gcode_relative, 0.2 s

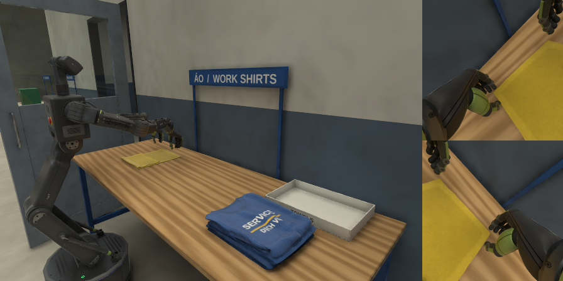R 663 -95 86, -7 0 -100, 95 29 -7, 30, tips 15 24 124, 21 69 126, 4 69 125, -13 70 122, -28 71 109. L 652 136 86, -7 -1 -100, -98 18 7, 29, tips 15 -25 124, 21 -69 125, 4 -69 125, -13 -70 122, -27 -72 109. Base. Camera -260 -1667 619, 61 75 -26, 77 -64 -3

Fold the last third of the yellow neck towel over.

T1 G91 G1 X3.1 Y1.5 Z-7.5 A0.2 B-0.5 C0.0 S29.8
T2 G91 G1 X2.3 Y0.0 Z-7.5 A0.2 B-0.4 C0.0 S29.7
